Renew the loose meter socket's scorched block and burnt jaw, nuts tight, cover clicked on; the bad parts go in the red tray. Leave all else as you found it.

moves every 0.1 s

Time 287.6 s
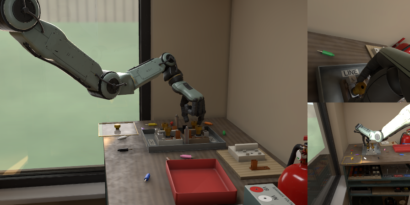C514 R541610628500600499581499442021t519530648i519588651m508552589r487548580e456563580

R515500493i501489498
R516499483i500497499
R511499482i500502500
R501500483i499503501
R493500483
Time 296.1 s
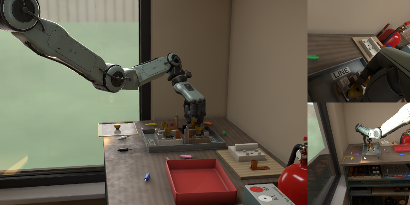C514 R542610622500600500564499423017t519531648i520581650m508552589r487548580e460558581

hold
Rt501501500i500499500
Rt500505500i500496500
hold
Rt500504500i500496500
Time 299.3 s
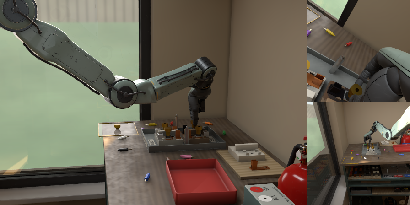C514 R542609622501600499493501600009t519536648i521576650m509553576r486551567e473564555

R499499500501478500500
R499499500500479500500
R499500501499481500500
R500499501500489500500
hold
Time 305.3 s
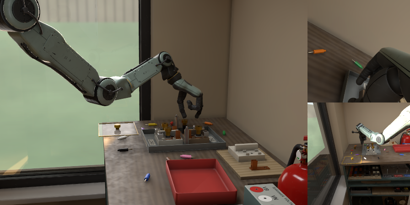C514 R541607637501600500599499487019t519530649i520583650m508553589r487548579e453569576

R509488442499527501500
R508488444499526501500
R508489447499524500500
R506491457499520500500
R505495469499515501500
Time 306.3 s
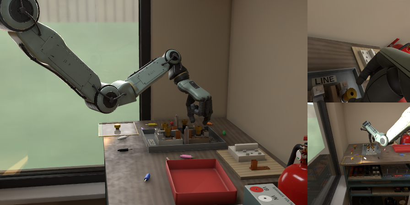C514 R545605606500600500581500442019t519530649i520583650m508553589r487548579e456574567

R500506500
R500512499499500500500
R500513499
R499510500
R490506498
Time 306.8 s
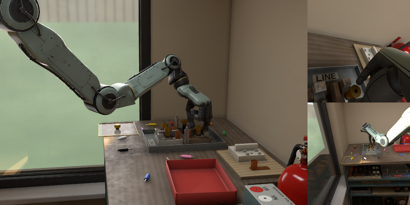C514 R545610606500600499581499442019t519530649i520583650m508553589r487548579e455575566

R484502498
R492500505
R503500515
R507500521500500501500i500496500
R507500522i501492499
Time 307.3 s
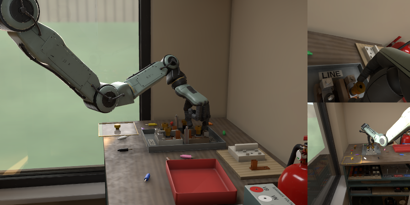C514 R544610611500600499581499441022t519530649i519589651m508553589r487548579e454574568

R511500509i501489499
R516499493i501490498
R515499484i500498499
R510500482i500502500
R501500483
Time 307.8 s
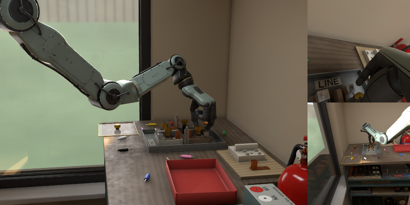C514 R549610607500600499581500442021t522527649i520581649m508553589r487548579e458571568

R494500482
R493500479t496505499
R494501477t494508499
R490501489t495511498
R484501505t498510498
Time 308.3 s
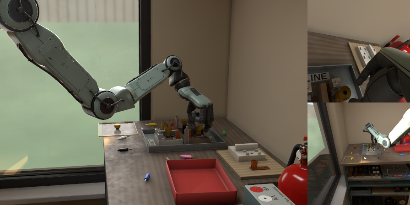C514 R545610599500600500581500442017t518531648i520582650m508553589r487548579e454578562

R483500517t500502500
R489500520t501498501
R500500518t502497501
R507500517
R508500521
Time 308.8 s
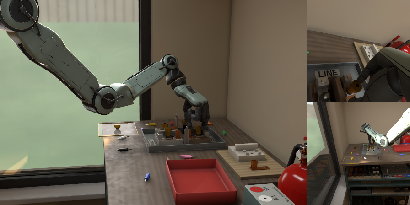C514 R542610607500600499581499441021t519530649i519588650m508553589r487548579e454575567

R506501522i501493499
R510500509i501491499
R516499493i501491499
R516499483i500498500
R510500482i500501500
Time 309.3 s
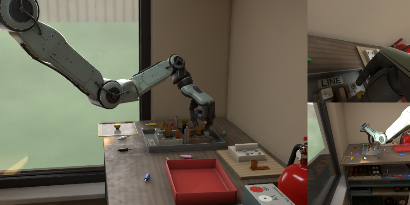C514 R549610608500600499581500442017t520530649i521580650m508553589r487548579e458570569

R501500483
R493500482
R492501479t495504499i499501500
R494501477t494507499
R491501489t495510498
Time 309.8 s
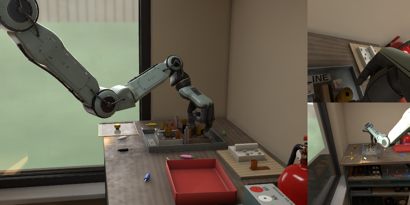C514 R546610599500600499581500442020t518528649i520582650m508553589r487548579e455577563

R484501505t498510498
R483501517t501502500
R489500520t502498501
R499499518
R507500517
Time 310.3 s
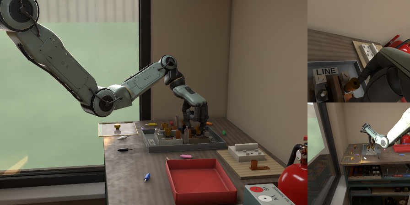C514 R541610606500600499581499441020t519531649i519587650m508553589r487548579e453577565

R508500521
R506500522i501493500
R510500509i501490499
R516500493i501490499
R516500483i500497500
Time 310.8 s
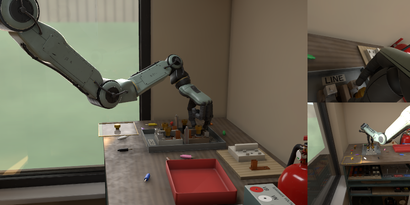C514 R548610610500600499581499442017t519530649i520580650m508553589r487548579e457570570

R511499482i500501500
R501500483i500503500
R493500482
R492500479t496504499
R494501477t494508498
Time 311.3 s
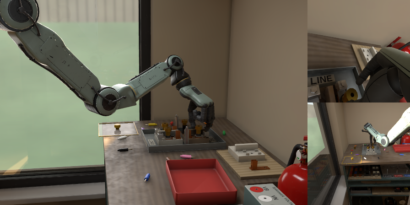C514 R547610601500600499581500442026t521523650i520582650m508553589r487548579e456575564

R490501488t495511498
R484501505t498510498
R483501517t500501500
R489500520t501498501
R500499518t502497501
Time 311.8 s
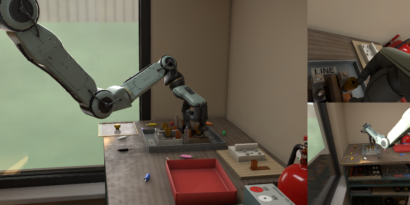C514 R541610605500600499581499442018t518531648i520584650m508553589r487548579e452578564

R507500517
R508500521i501496500
R505500520i501493499
R504500501i501490499
R505500480i501490499
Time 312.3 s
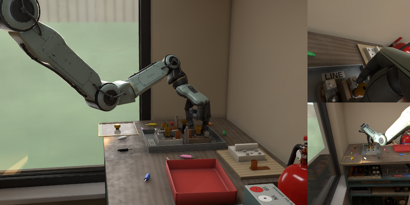C514 R545610610500600499581499442019t520530649i520583650m508553589r487548579e455572569

R504499478i500492499
hold
Ri499501500
Ri500504500
hold
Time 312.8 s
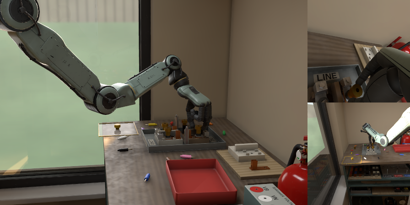C514 R545610606500600499581500442017t520530649i520580650m508553589r487548579e455574566

hold
R501499498i499501500
R501500498
hold
R500500500
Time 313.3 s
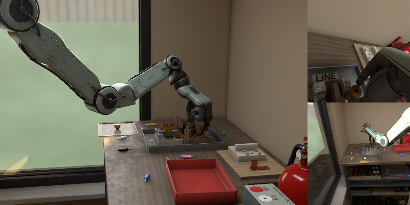C514 R545610606500600499581500442018t520530649i520582650m508553589r487548579e455574566

hold
hold
R490500498
R483500498
R491500505
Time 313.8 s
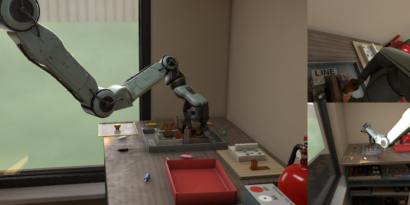C514 R541610605500600499581499442019t520530649i520583650m508553589r487548579e453577565

R503499515
R507500521
R507501521i501494500
R511500509i501491499
R516499494i501491499
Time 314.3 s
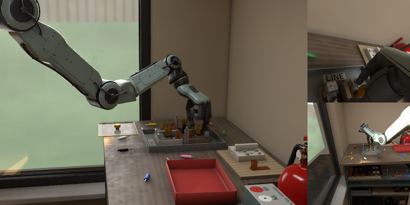C514 R546610612500600499581499442018t520530649i520582650m508553589r487548579e456571570

R516499485i500497499
R510500482i500501500
R501500483
R494500482
R492501478t494505499
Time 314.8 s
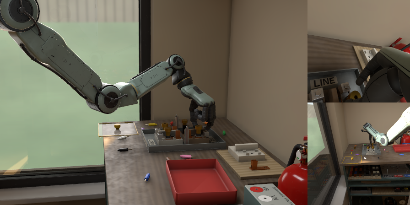C514 R548610604500600499581500442026t525522650i520581650m508553589r487548579e457573565

R494501476t492509498
R491501488t493512498
R484501505t498510498
R483501517t501501500
R489500520t503498501
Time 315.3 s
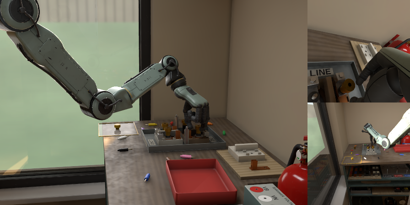C514 R541610603500600499581499442015t517533648i520581650m508553589r487548579e452578563

R499499518
R507500517
R508501520t500499500
R506501521
R511500509i501492499
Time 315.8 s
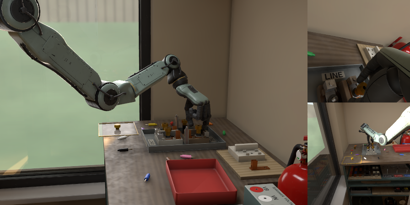C514 R544610612500600499581499442020t519530649i520586650m508553589r487548579e455572569

R517499494i501492499
R516499484i500497500
R510500482i499501500
R500500483
R493500482
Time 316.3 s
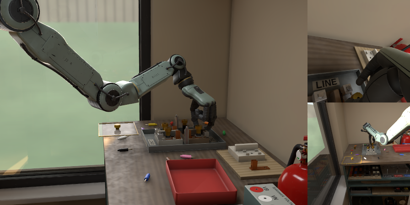C514 R549610605500600499581500442024t524525649i520582650m508553589r487548579e458572567

R492501478t495505499
R494501476t494509499
R491501488t495512498
R485501505t498510498
R483501517t501501500
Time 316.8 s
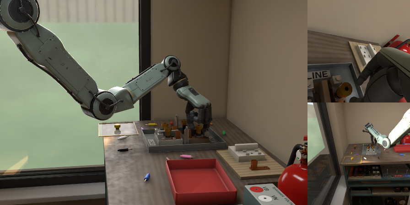C514 R544610600500600500581500442015t517533648i520582650m508553589r487548579e453578562

R488500520t502497501
R499499518
R507500516
R508500520
R506500520i501495500
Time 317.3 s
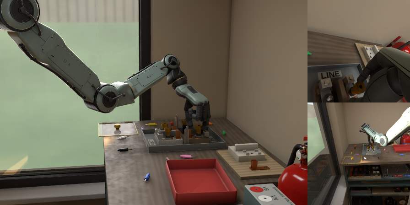C514 R544610610500600499581499441021t519530649i519588651m508553589r487548579e454573568

R505500501i501492499
R505500480501500500500i501491499
R504500479501505500500i500493499
R501500490500511500500i500496499
R500500500500517500500i500501500
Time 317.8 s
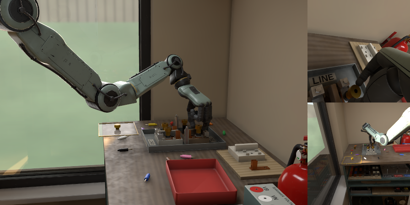C514 R545610605500600500574500433017t519530649i520579649m508553589r487548579e456573567

R500501502499518500500i499503500
R500500501499512500500
hold
Ri500501500
hold
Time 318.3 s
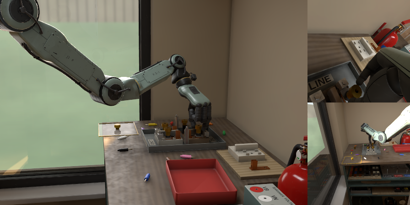C514 R545610605500600499563499423018t519530649i520582650m508553589r487548579e459568571

hold
hold
R500500500
R500501501
hold
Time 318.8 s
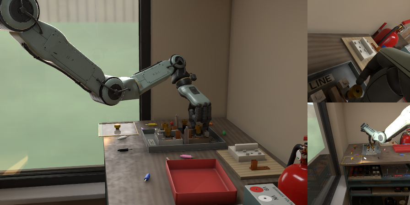C514 R545610606500600499563499423018t519530649i520582650m508553589r487548579e459568571

hold
hold
hold
Rt500504500i500498500
Rt500506500i500497500
Ri500497501
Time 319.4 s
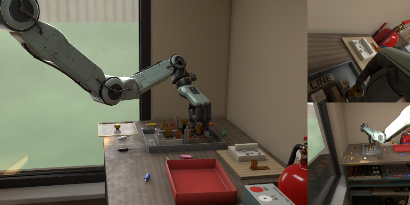C514 R545611606500600499563499423014t519534649i520580650m508553589r487548579e459568571

Rt500502500i500496500
Rt500499500i500495500
Ri501494500
R500500500i500498500
Rt501508498i501496498
Rt501514497i501491497m500500496r500500497
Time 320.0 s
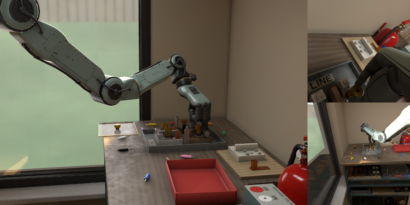C514 R545610606500600499563499423012t519533649i521576650m508553589r487548579e459568571

Rt501517495i502486495r500500496
R500499500500494500500t501515496
R500498500500482500500i502485495m500500496r500500497
R500498500501472500500i502485496r500500497
R500498500501465500500m500500496r500500497
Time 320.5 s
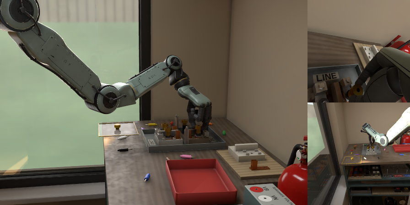C514 R545610606499600499584500446009t519536648i521576650m508553583r487548574e455574566

R500498500501461500500m500500496r500501497
R501498500500461500500r500501497
R500498500500462500500m500500497r500501497
R500498500501462500500m500500497r500501497
R500498499501463500500
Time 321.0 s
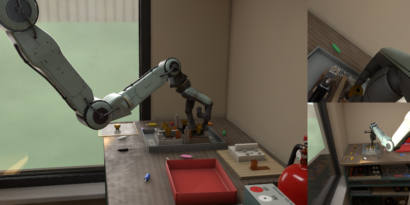C514 R545610606500600499600500509009t519536649i521575650m508553578r487550569e450584554

R500500499501463501500m500501498r500501498
R500500500501463501500
R500501500500464501500
R500501499500464501500
R500500500501463501500
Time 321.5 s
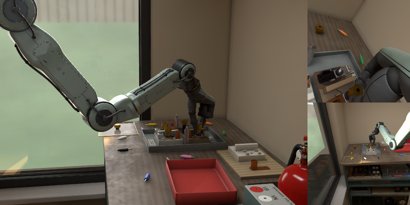C514 R545610606501600499565500576010t519536649i521575650m508554576r487551567e456583546

R500501500501463502500
R500501500500463502500
R500500500500462501500
R499500499500461501500
R499500499500464502500
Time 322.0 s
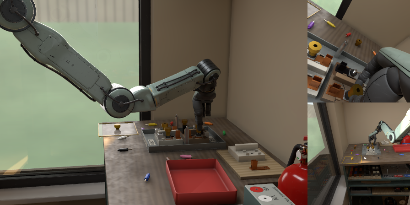C514 R545610607501600499499501600010t519536649i521575650m508554576r487551567e470572546

R499500500500469502500
R499499500500472501500
R499499499500475501500
R499499499500485501500
hold
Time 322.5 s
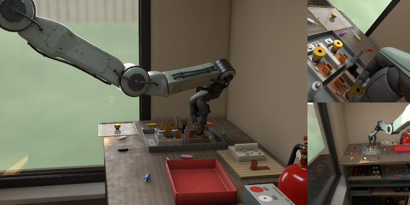C514 R545610606500600500459500591010t519536649i521575650m508554576r487551567e482555550

hold
R500499500
hold
R500498500
R500495500
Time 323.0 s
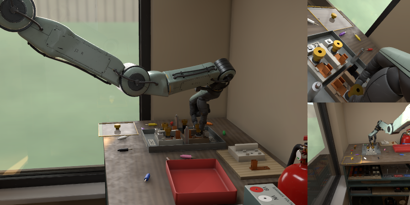C514 R545609606500600499459500591010t519536649i521575650m508554576r487551567e483555550

R500489500
R500483500
R499474499
R498468498500501500500
R492473493500505500500
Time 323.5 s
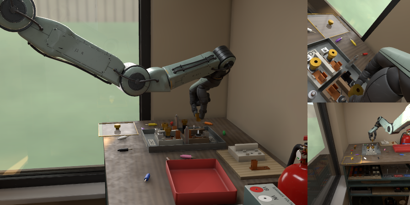C514 R545596606500600500461500592010t519536649i521575650m508554576r487551567e483555550

R486482488500508500500
R482490484499510500500
R479498481499512501500
R476506479500513501500
R475509478500514501500
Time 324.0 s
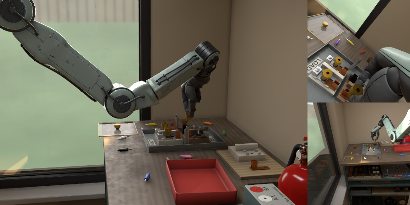C514 R533594596500600499482501598010t519536649i521575650m508554576r487551567e472571543

R473509475500516501500
R470509473500517501500
R467510471500518501500
R465511469499520501500
R463512467499521501500
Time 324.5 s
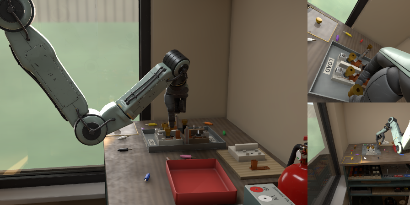C514 R518599582500600500513500599010t519536649i521575650m508554576r487551567e450590533

R463512466500522500500
R464512467500521500500
R468512471499518501500
R477517479499514501500
R487525488499508501500
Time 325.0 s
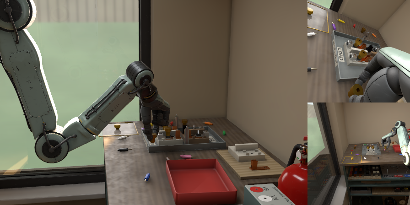C514 R499608565500600500549500587010t519536649i521575650m508554576r487551567e423601524

R494530494499503501500
R498530498t503515496r500501500
R500524499
R500518500
R500512500
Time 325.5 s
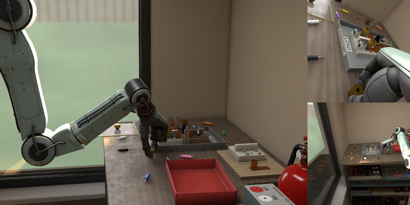C514 R498621564499600500550501587010t520536649i521575650m508554576r487552567e413602522

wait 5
R500499500
hold
hold
Rt501512497i502489497
Rt501505499i501496499
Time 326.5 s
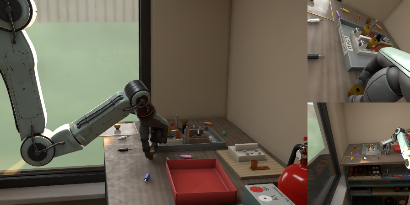C514 R498621564499600500550501587010t520536649i521575650m508554576r487552567e413602521

Rt500499500i500501500
hold
Rt500499500
Rt500499500i500500499
Rt500498500i499502500
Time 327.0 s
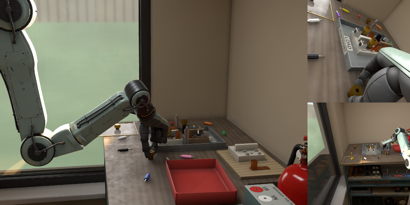C514 R498621564499600500550501587013t520534649i521577650m508554576r487552567e413602521

Rt500495500i499506500m500500502r500499503
Rm500498508r500497507
Rt500498500m500499505r500497508
R500499500m500499508r500498507
R500489500m500500506r500500505
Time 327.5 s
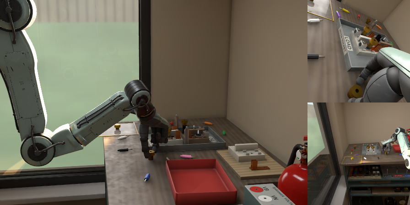C514 R498621564499600500550501587020t519529649i520583650m508553583r487548576e413602522

R500479500m500500506r500500504
R500475500
R500477500m500500502
R500483500
R501488501500500500500
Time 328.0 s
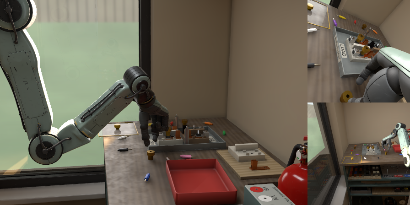C514 R498610564499600500550501587019t519529649i520583650m508552589r487548580e419602523

R506485505500499499500
R512479509501497499500
R521483516502494498500
R530491522502492497500
R537495528503490496500
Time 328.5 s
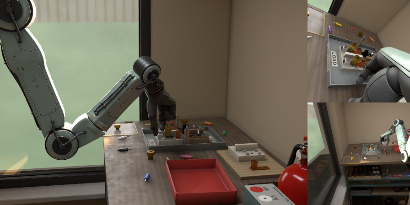C514 R507602571502600502543498590019t519529649i520583650m508552589r487548580e432598526

R541496531503489495500
R543497533504489495500
R544497533504488495500
R544496532504488494500
R544496532504489494500
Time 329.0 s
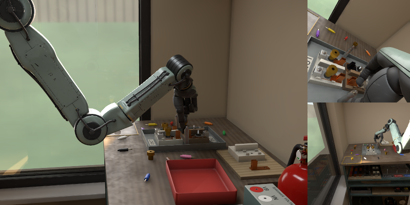C514 R529600587508599508523490597019t519529649i520583650m508552589r487548580e452588533

R544497532504489494500
R542497531504489494500
R537498528503490495500
R532500523503492495500
R523509516503494496500
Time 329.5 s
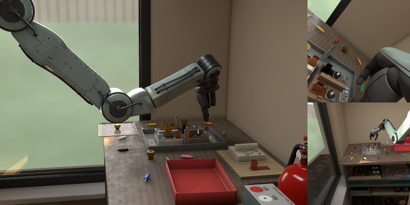C514 R553599605515598516501483599019t519529649i520583650m508552589r487548580e471573541

R514519509502497497500
R507524504501499498500
R502524501
R500516500
hold
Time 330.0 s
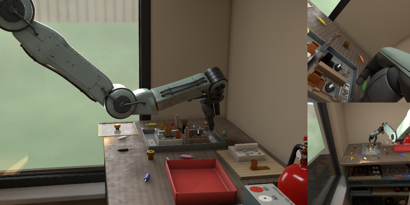C514 R557609608516597518497482598019t519529649i520583650m508552589r487548580e472571542

hold
R500510499t500502500i500499500
R500519498501500499500t500505500i500495500
R499519498t500503499i500497499
R497513499t500508498i501492498m500500498r500500498
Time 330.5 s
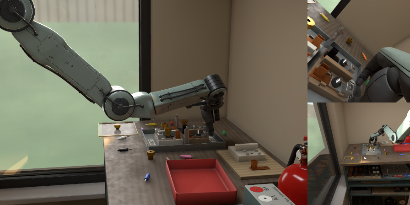C514 R557615608517597519497481598014t520533649i520580650m508552589r487548580e471573541

R494507498t500501500i500498500m499500500r500500501
R492502497t500503500i500497500r500501500
R495500497t501506499i501494499m500500497r500501497
Rt501513496i502486496r500500496
Rt501511497i502488497m500500496r500500496
